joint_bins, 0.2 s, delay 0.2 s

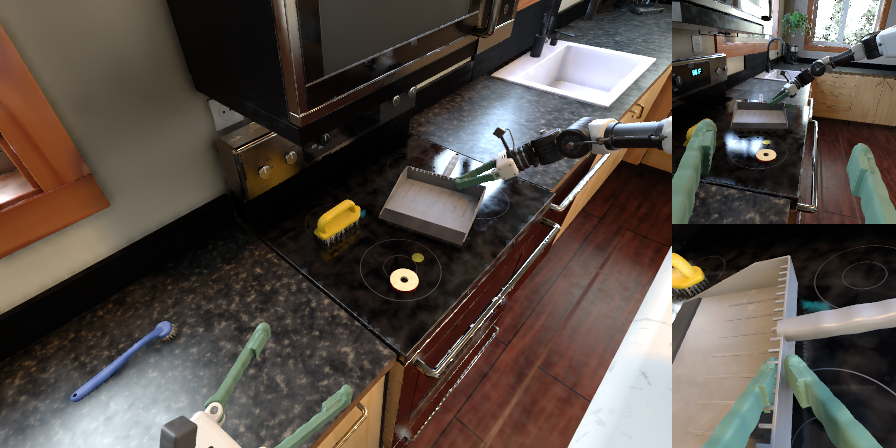R joints 74 81 -81 76 -13 31 -102, 603 -628 63, 69 43 -58, 43 -89 -15, 2. L joints 33 58 -13 134 -37 22 -121, 412 131 292, 16 -98 -7, -98 -16 -10, 124. Torso joints 513. Camera 197 243 759, 54 -49 -68, -70 -71 -5

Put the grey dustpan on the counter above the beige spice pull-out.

124 130 130 153 129 112 126 1 128 128 128 128 128 128 128 255 128
